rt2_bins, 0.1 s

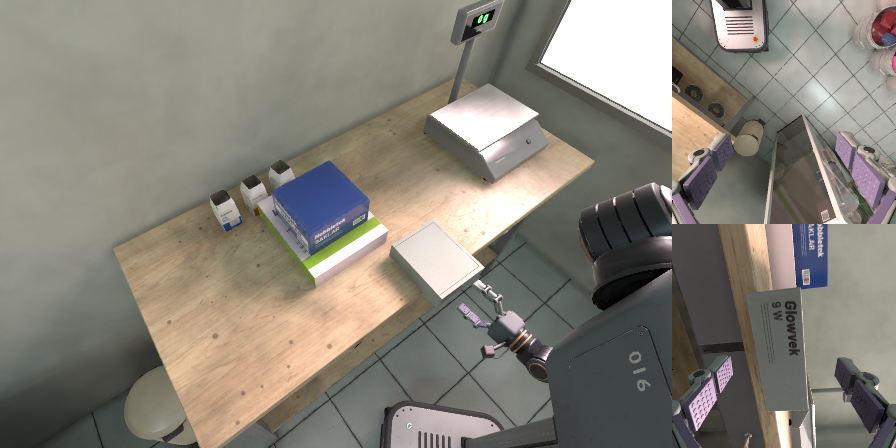R 117 -359 36, 74 -67 -5, -5 -12 99, 106. L 401 338 434, 0 0 -100, 0 100 0, 106. Camera 398 82 922, 9 -57 -82, -99 -15 0

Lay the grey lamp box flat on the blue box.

0 127 127 128 125 128 128 1 128 128 128 128 128 128 0
